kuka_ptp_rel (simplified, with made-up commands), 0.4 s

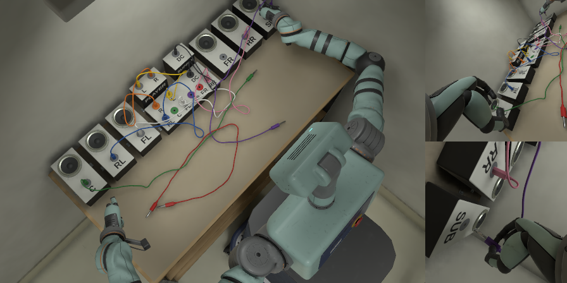R joints 43 73 -31 86 22 -48 11, 667 -538 133, 44 -81 -38, 88 48 0, 2, tips 17 28 90, 15 48 92, 5 38 53. L joints 107 122 -96 119 130 -38 -12, 475 388 232, 23 -12 -97, -85 46 -26, 12, tips 14 -22 90, 14 -57 91, 6 -36 62. Torso joints 161. Base. Camera 132 350 1421, 23 -24 -94, -73 -68 0

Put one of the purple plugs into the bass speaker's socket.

R: PTP_REL {A1 0.06, A2 -2.60, A3 0.02, A4 -2.55, A5 -3.51, A6 0.49, A7 0.80}
R: GRIP(0.0)
R: SET_thumb({thumb_x -1.6, thumb_y -4.5, thumb_z 5.3})
R: SET_index({index_x -1.0, index_y 3.9, index_z 6.6})
R: SET_middle({middle_x 0.0, middle_y 1.0, middle_z -1.9})
L: GRIP(12.1)
